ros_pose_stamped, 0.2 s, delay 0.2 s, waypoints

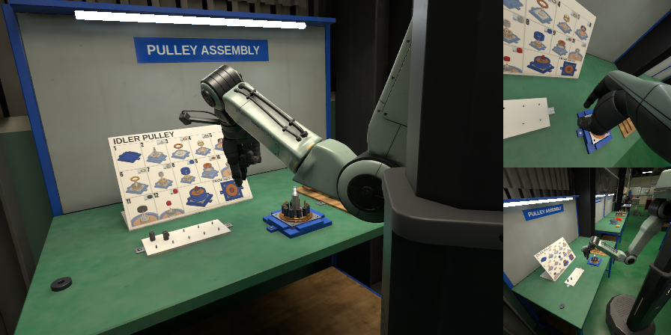R 336 443 148, 5 0 -100, 99 10 5, 12, tips 20 34 149, 21 78 151, 8 52 89, -13 48 79. Base. Camera -360 150 352, 91 34 -23, 33 -94 -7
pose: {position: {x: 0.3362, y: 0.4429, z: 0.1485}, orientation: {x: 0.671, y: 0.741, z: 0.015, w: 0.019}}
gripper: {position: 0.0120}
thumb: {thumb_x: 0.0196, thumb_y: 0.0341, thumb_z: 0.1486}
index: {index_x: 0.0209, index_y: 0.0783, index_z: 0.1505}
middle: {middle_x: 0.0078, middle_y: 0.0521, middle_z: 0.0892}
ring: {ring_x: -0.0133, ring_y: 0.0484, ring_z: 0.0794}
base: {forward: 0.0000, left: 0.0000, turn_left: 0.000}

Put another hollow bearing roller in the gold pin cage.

pose: {position: {x: 0.2889, y: 0.5300, z: 0.1336}, orientation: {x: 0.678, y: 0.735, z: 0.016, w: 0.014}}
gripper: {position: 0.0122}
thumb: {thumb_x: 0.0197, thumb_y: 0.0342, thumb_z: 0.1487}
index: {index_x: 0.0208, index_y: 0.0781, index_z: 0.1505}
middle: {middle_x: 0.0074, middle_y: 0.0524, middle_z: 0.0888}
ring: {ring_x: -0.0133, ring_y: 0.0484, ring_z: 0.0795}
base: {forward: 0.0000, left: 0.0000, turn_left: -0.001}
